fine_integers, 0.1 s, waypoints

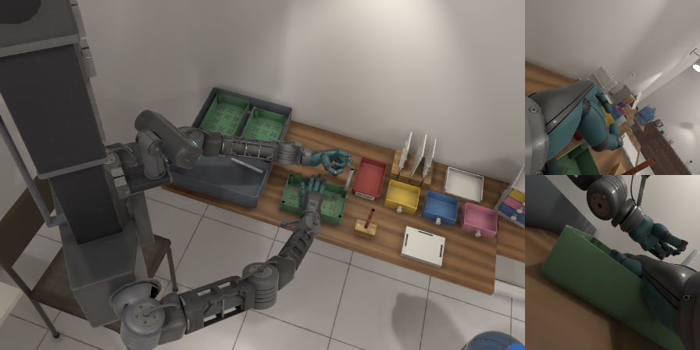R 718 133 -23, 32 41 -85, 51 68 52, 29, tips 56 104 74, 27 143 97, 4 153 101, -18 144 98. L 830 118 140, 35 -93 -6, -94 -35 -2, 13, tips 17 -27 106, 18 -67 108, 6 -44 74, -10 -40 66. Base. Camera 61 -747 1500, 28 55 -79, 92 -38 6
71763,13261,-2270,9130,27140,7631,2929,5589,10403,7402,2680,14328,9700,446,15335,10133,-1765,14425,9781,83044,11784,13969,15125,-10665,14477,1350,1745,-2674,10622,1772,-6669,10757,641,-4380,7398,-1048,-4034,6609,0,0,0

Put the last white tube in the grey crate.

70830,13078,-4797,9164,27255,7487,1423,5597,10404,7393,2499,12715,11182,446,15323,10146,-1759,13960,10318,83040,11768,13843,15179,-10594,14482,1389,1751,-2669,10615,1773,-6674,10753,641,-4381,7409,-1046,-3979,6525,5,-3,-6
